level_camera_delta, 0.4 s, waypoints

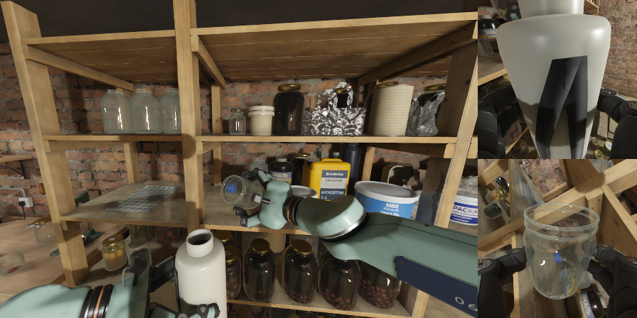R 16 198 468, -56 15 81, 33 -86 38, 78, tips 0 -50 176, 15 49 178, -15 52 177. L -87 363 317, 88 24 42, 43 0 -90, 100, tips 0 63 177, 15 -60 178, -15 -59 178. Camera 392, 0 18 98, 100 0 0

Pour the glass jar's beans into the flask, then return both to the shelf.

R510534533475501524485t500524496i500483498m500481498 L500499500500500500485t500476499i500519499m500520499
